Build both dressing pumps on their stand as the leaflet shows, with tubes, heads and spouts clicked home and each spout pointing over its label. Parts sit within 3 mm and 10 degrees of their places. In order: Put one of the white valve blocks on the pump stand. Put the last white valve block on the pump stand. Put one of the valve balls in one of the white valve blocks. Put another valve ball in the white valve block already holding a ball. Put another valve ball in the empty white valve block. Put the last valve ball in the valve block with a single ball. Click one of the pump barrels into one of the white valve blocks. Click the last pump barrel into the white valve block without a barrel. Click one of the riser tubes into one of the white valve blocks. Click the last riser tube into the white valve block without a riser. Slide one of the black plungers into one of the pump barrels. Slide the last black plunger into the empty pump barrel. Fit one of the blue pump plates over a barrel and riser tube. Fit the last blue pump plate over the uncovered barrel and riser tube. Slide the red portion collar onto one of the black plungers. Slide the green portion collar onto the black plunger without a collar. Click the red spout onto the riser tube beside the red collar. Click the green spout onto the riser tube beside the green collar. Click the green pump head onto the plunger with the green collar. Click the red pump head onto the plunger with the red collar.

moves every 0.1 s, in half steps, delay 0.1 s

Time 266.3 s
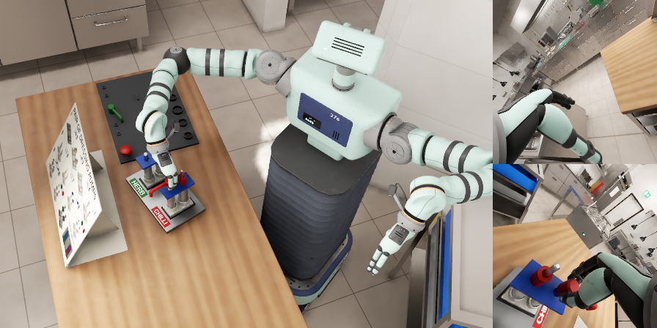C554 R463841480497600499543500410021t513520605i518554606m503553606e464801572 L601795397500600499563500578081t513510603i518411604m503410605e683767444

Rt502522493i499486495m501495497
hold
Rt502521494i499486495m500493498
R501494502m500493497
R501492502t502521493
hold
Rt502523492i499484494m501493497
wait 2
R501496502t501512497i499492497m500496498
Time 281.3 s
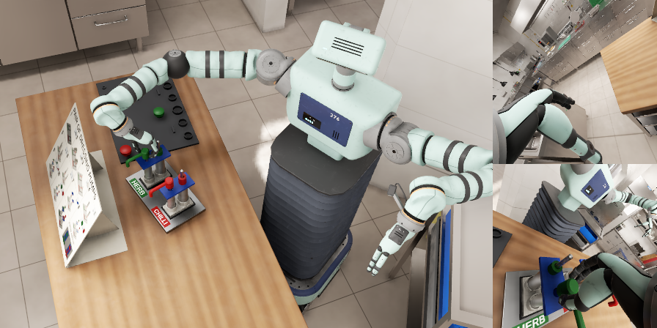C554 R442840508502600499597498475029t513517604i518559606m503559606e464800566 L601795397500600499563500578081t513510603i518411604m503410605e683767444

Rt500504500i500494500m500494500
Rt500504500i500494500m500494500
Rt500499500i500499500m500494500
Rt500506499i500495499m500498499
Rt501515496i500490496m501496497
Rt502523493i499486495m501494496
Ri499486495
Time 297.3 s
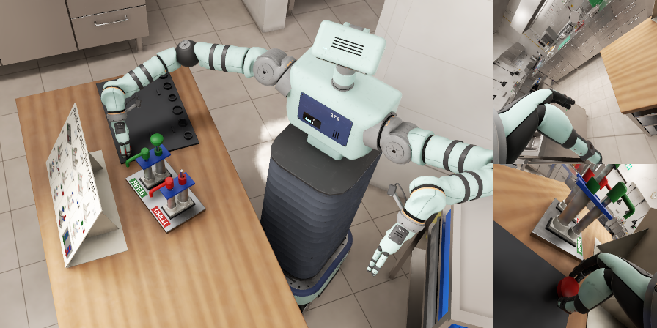C554 R418877538500600500519500402035t513513604i518561605m503562605e472814595 L601795397500600499563500578081t513510603i518411604m503410605e683767444

R501492502t502528493i499484496m500491498
R503470501t502527492i500483495m500490497
R504440500
R506408493500496500500
R511386480500494500500
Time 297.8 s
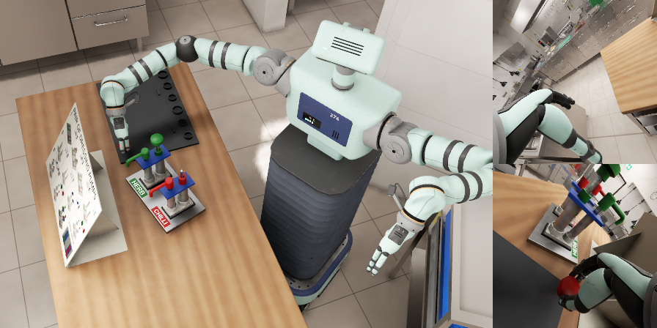C554 R419869538500600500519500402032t513516604i519560605m503562605e472811597 L601795397500600499563500578081t513510603i518411604m503410605e683767444

R518380461500490500500
R526382446500486500500
R535392431500480500500
R545404420500476500500
R555416413499474498500
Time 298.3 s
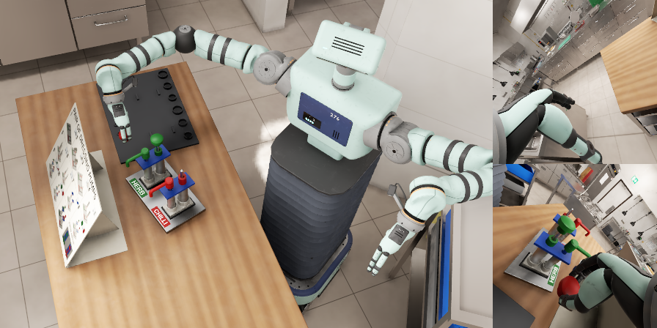C554 R424841526499600500531500405032t513516604i519560605m503562605e470798593 L601795397500600499563500578081t513510603i518411604m503410605e683767444

R568426412499470498500
R579438413499468498500
R590450417500468500500
R599462424498466501500
R608474433499466498500
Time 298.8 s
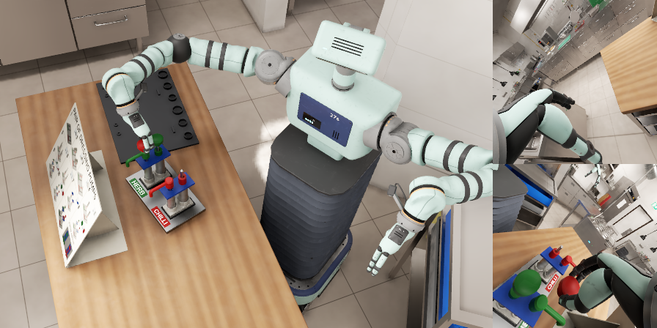C554 R446822500499600501559501419032t513516604i519560605m503562605e466795579 L601795397500600499563500578081t513510603i518411604m503410605e683767444

R612492442499468498500e494520452
R608510453499470498500
R578528473499478498500
R542536490499488498500
R517526499
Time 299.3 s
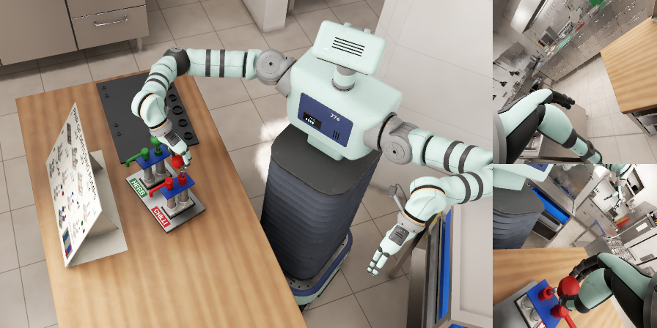C554 R471824487499600501577501437032t513516604i519560605m503562605e464799568 L601796397500600499563500578081t513510603i518411604m503410605e683767444

R505510502
hold
hold
hold
R499502503498500501500
R500508504
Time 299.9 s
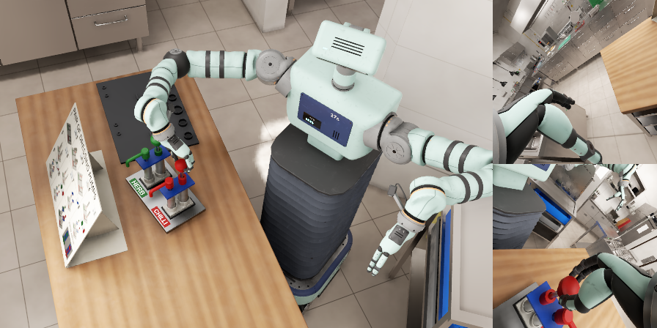C554 R472826487500600501578500437032t513516604i519560605m503562605e464801568 L601795397500600499563500578081t513510603i518411604m503410605e683767444

R500508504497500499500
R502508504
R501510502
R501512502
R501510502
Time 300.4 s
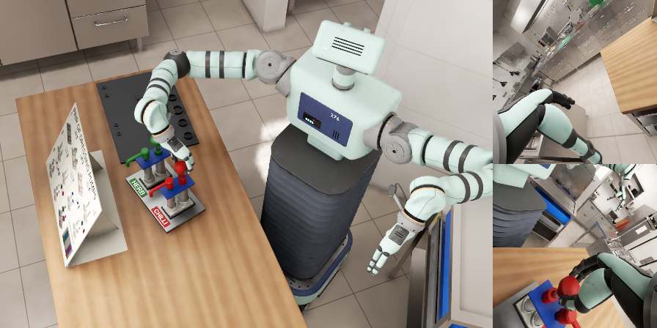C554 R472829487500600499578499437032t513516604i519560605m503562605e464803569 L601795397500600499563500578081t513510603i518411604m503410605e683767444

hold
hold
hold
R501506502502500499500t504537485i498476492m501486496
R501508502504500498500t505542481i498472489m501484495
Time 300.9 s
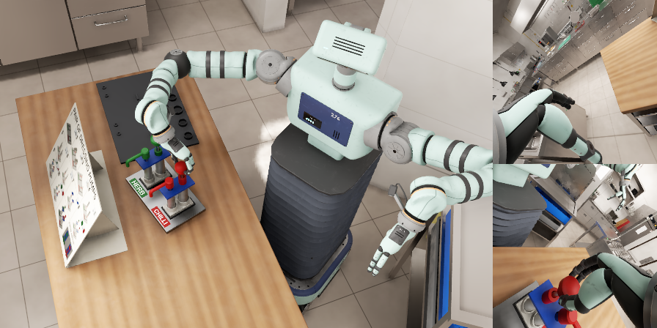C554 R472830487500600499578499437032t513516604i519560605m503561605e464803569 L601795397500600499563500578081t513510603i518411604m503410605e683767444

R501510502t506544479i499470488m501482494
R501510502503500497500
R499512503505500496500i498471488
R498516501
R498520501505500496500
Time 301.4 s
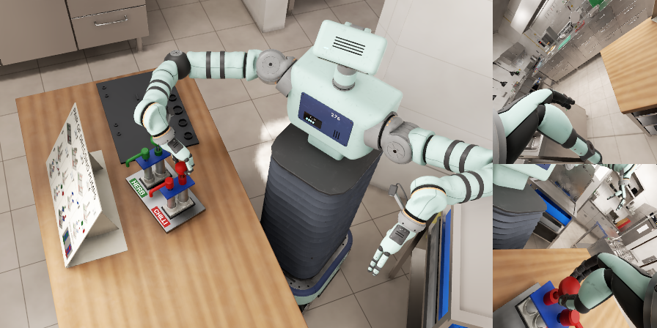C554 R472830487502600502578499437031t513516604i516559605m503560605e464803568 L601795397500600499563500578081t513510603i518411604m503410605e683767444

R498524501506500495500
R498528501506500495500
R496532502506500495500
R496528502
R496528502504500498500
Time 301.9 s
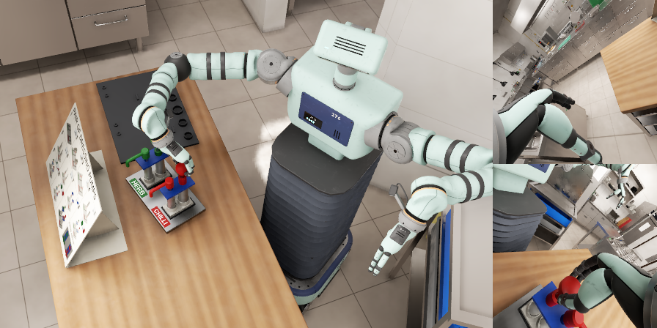C554 R473832487505600505578499437031t515516604i517559605m503560604e464804566 L602795397500600499563500578081t513510603i518411604m503410605e682767444

R496498502500500500500
hold
hold
hold
hold
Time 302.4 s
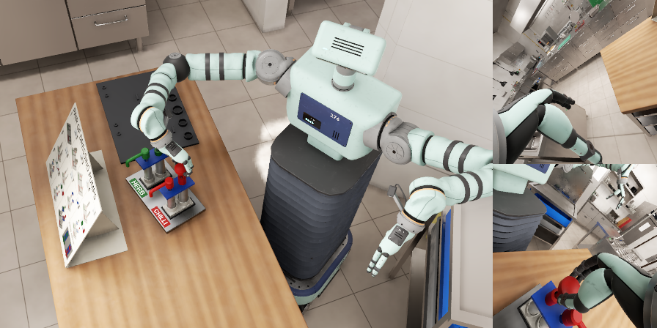C554 R472832487506600505578499438031t515516604i517559605m503559604e464803566 L601796397500600500563500578081t513510603i518411604m503410605e682767444

R503500507494500505500
R502496510488500512500
R501496508491500509500
hold
hold
